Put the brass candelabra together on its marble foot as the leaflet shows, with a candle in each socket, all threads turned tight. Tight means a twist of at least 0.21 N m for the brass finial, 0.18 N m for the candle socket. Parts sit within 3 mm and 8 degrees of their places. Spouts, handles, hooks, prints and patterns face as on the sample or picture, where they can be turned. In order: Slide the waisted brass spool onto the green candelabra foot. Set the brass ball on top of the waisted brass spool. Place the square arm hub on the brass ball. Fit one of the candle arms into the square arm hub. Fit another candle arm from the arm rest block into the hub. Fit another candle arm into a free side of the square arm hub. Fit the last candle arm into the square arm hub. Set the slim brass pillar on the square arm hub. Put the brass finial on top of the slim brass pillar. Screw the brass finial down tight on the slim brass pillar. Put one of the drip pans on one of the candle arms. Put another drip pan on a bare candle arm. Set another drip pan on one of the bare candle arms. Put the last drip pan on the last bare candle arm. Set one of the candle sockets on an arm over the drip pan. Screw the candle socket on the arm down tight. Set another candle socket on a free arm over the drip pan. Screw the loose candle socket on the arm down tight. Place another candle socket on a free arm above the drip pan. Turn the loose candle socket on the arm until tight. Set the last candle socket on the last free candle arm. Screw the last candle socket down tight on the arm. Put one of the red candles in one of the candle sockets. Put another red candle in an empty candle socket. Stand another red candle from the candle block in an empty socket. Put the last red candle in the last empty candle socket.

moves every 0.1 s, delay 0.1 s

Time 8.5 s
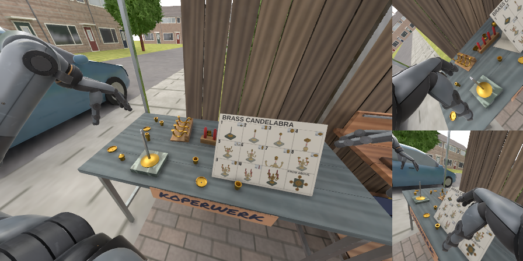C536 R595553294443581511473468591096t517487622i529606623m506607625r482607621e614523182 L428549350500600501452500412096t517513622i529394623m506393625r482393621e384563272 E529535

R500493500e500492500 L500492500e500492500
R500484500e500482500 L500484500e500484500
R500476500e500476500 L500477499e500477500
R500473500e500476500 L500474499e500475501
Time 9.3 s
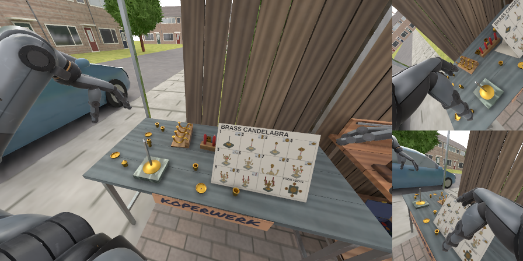C536 R596551294443581511473468591096t517487622i529606623m506607625r482607621e614523182 L428547350500600501452500413096t517513622i529394623m506393625r482393621e384563273 E529535

R500490500e501484500 L500490500e500487497
hold
hold
hold
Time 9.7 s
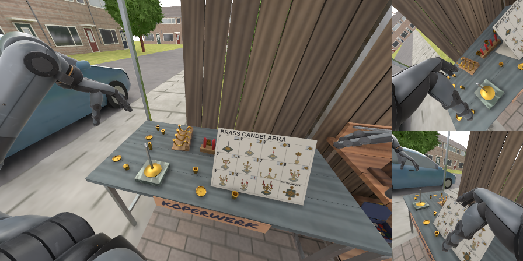C536 R595554294443581511473468591096t517487622i529606623m506607625r482607621e615523182 L428550350500600501452500413096t517513622i529394623m506393625r482393621e384563272 E529535

hold
hold
B504500505
B514500517
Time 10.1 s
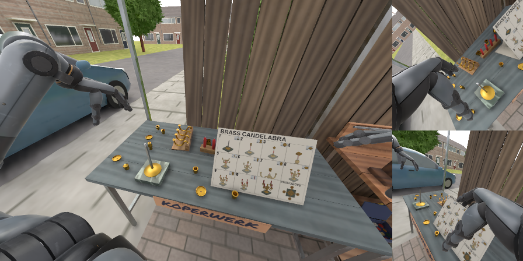C536 R596554294443581512473468591096t517487622i529606623m506607625r482607621e614523182 L428550350500600501452500412096t517513622i529394623m506393625r482393621e384563272 E529535

B527501534
R501502505 L501502504 B540502550
L500503505 B550503562
B556503567
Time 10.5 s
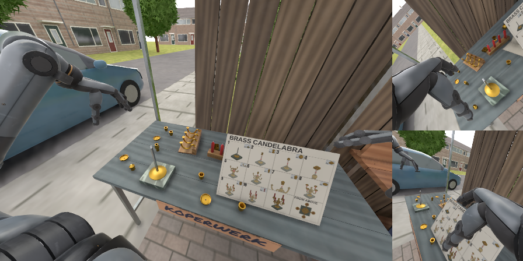C535 R595553294443581512473467591096t517487622i529606623m506607625r482607621e612523178 L428549350499600501452501412096t517513622i529394623m506393625r482393621e384563273 E529535

R499500502 B558504570
B557504568
B552503562
B544502550
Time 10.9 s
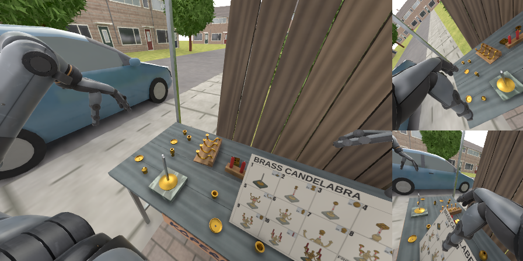C536 R595554294443581511473468591096t517487622i529606623m506607625r482607621e612523177 L427550350499600501452500412096t517513622i529394623m506393625r482393621e383563272 E529535

B533501537
B519501523
R499498495 L499498496 B507500509
R499498494 L500497496 B503500509
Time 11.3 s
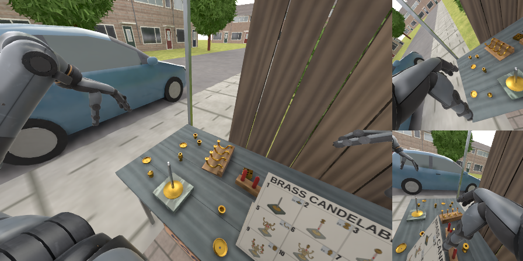C536 R595554294443581511473468591096t517487622i529606623m506607625r482607621e614523181 L427550350499600500452500412096t517513622i529394623m506393625r482393621e383563270 E529535

L500498497 B507501521
B513501537
R500502506 L500503504 B518501550
L499502504 B522502558
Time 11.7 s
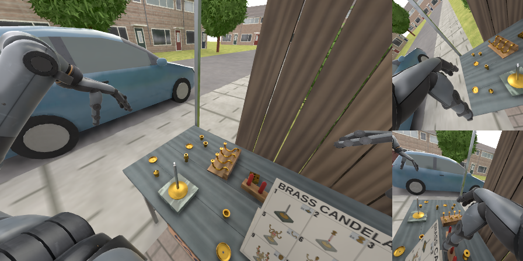C535 R595554294443581512473468591096t517487622i529606623m506607625r482607621e613523180 L428549350499600501452501412096t517513622i529394623m506393625r482393621e384563274 E529535

L498500500 B525502566
R499499499 B527502570
B528502572
B528502574
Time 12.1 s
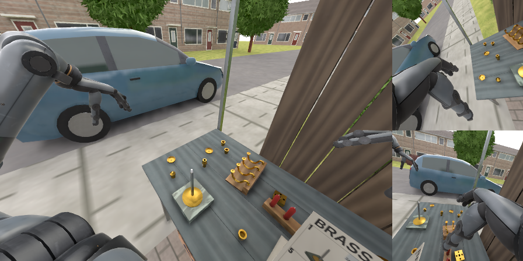C536 R595554295443581512473468591096t517487622i529606623m506607625r482607621e613523178 L427550350500600501452500412096t517513622i529394623m506393625r482393621e385564274 E529535

B528502574
B527502571
B525502565
B521502556
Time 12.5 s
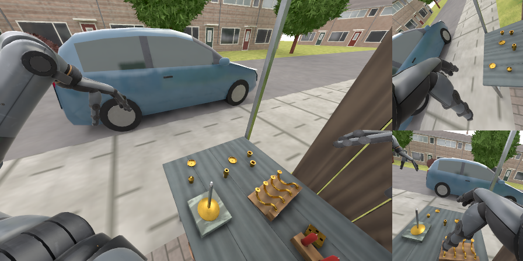C536 R595554294443581511473468591096t517487622i529606623m506607625r482607621e613523178 L427550350500600501452500412096t517513622i529394623m506393625r482393621e385564273 E529535

B517501546
B513501534
B509501523
R501499498 L501499499 B504501511
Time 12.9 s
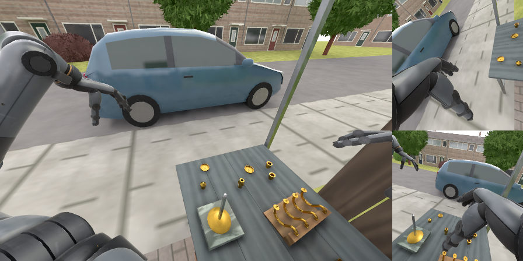C536 R595554294443581511473468591096t517487622i529606623m506607625r482607621e614523181 L427550350500600501452500412096t517513622i529394623m506393625r482393621e384564272 E529535

L502499500
L501499499
hold
R500500500
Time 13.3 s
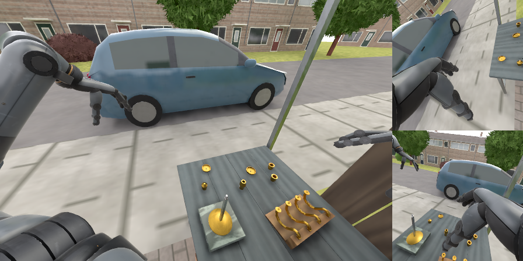C536 R596553294443581512473468591096t517487622i529606623m506607625r482607621e614523182 L428549350500600501452500412096t517513622i529394623m506393625r482393621e384563272 E529535

hold
hold
hold
hold
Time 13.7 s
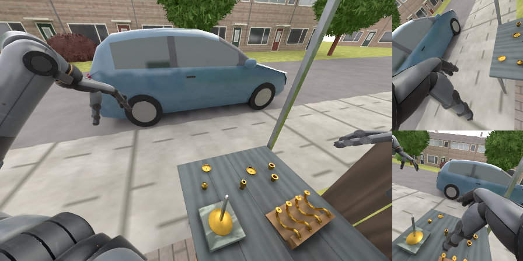C536 R596554294443581511473468591096t517487622i529606623m506607625r482607621e614523182 L428550350500600501452500412096t517513622i529394623m506393625r482393621e384563272 E529535

hold
E499501
E484513
E456536
E422562
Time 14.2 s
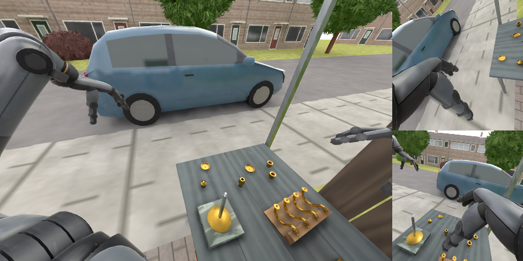C537 R593553298442581510470468590096t517487622i529606623m506607625r482607621e616523186 L424549348500600501454500411096t517513622i529394623m506393625r482393621e382563269 E527537

E397582
E388589
E400581
E429558
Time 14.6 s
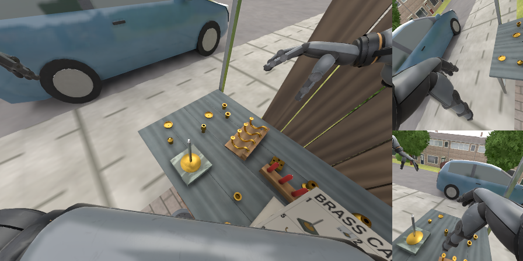C556 R556545335443581485436468570096t517487622i529606623m506607625r482607621e622515242 L381541312499600500494500400096t517513622i529394623m506393625r482393621e375555223 E503556

hold
hold
hold
hold
